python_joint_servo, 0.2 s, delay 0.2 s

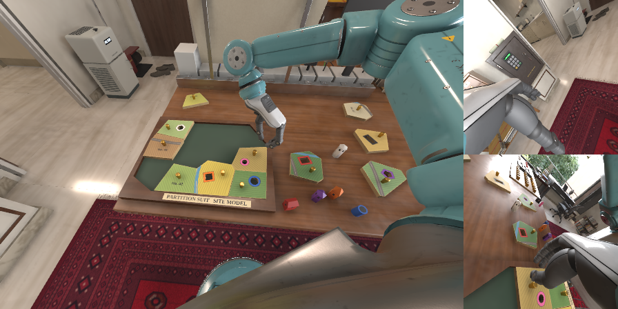R joints 120 36 -112 95 122 -107 -150, 453 -235 84, -4 5 -100, -91 -42 2, 15, tips 15 33 123, 23 63 125, 6 63 125. L joints 119 145 -35 119 104 -113 13, 95 539 309, 0 0 -100, -78 -63 0, 96, tips 15 12 123, 21 -106 124, 4 -106 125. Torso joints 155. Base. Head -22 54. Camera 206 -27 435, 54 -22 -81, -37 -93 0
right.servo_j([2.092, 0.627, -1.950, 1.661, 2.135, -1.866, -2.610])
right.gripper.move(0.015)
right.move_thumb(0.015, 0.033, 0.123)
right.move_index(0.023, 0.063, 0.125)
right.move_middle(0.006, 0.063, 0.125)
left.servo_j([2.083, 2.533, -0.612, 2.075, 1.822, -1.976, 0.227])
left.gripper.move(0.096)
left.move_thumb(0.015, 0.012, 0.123)
left.move_index(0.021, -0.106, 0.124)
left.move_middle(0.004, -0.106, 0.125)
torso.move(0.155)
base.move(0.000, 0.000, 0.000)
head.move(-0.383, 0.951)

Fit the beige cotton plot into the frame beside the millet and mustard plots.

right.servo_j([2.124, 0.870, -2.005, 1.546, 2.224, -1.825, -2.421])
right.gripper.move(0.023)
right.move_thumb(0.015, 0.028, 0.125)
right.move_index(0.024, 0.066, 0.126)
right.move_middle(0.006, 0.066, 0.126)
left.servo_j([2.083, 2.533, -0.611, 2.075, 1.823, -1.976, 0.228])
